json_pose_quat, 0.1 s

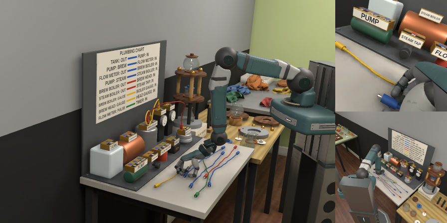R 528 -64 -4, 23 29 -93, 79 -61 0, 13, tips 18 27 106, 17 67 108, 6 44 74. Base. Camera 1060 1523 777, -25 -93 -27, -97 24 6
{"arm": {"position": [0.528, -0.064, -0.004], "rotation": [0.083, -0.882, -0.432, -0.169], "gripper": 0.013, "thumb": [0.018, 0.027, 0.106], "index": [0.017, 0.067, 0.108], "middle": [0.006, 0.044, 0.074]}, "base": [0.000, 0.000, 0.000]}

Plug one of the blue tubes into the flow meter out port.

{"arm": {"position": [0.528, -0.064, -0.005], "rotation": [0.083, -0.882, -0.431, -0.168], "gripper": 0.006, "thumb": [0.018, 0.032, 0.106], "index": [0.018, 0.062, 0.108]}}
